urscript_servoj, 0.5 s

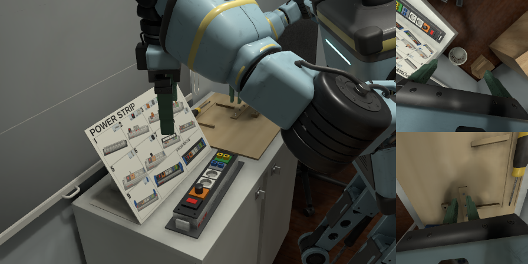R joints 71 93 -82 110 -99 62 -45, 312 -524 92, 0 0 -100, 90 -43 0, 20. L joints 123 40 -75 84 -80 115 -133, 508 263 459, 0 0 -100, 0 100 0, 110. Torso joints 472. Base. Camera 457 838 753, 1 -86 -51, -100 1 -2
servoj([1.2348, 1.6284, -1.4391, 1.9261, -1.7258, 1.0789, -0.7923]) # right
rq_move(209) # right
servoj([2.1438, 0.7056, -1.3127, 1.4631, -1.3988, 2.0093, -2.3184]) # left
rq_move(0) # left
set_torso([0.472])
set_base([0.000, 0.000, 0.0000])

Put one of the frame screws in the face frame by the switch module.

servoj([1.2000, 1.6044, -1.4649, 1.8742, -1.7372, 1.0185, -0.8133]) # right
set_base([0.000, 0.000, 0.0001])
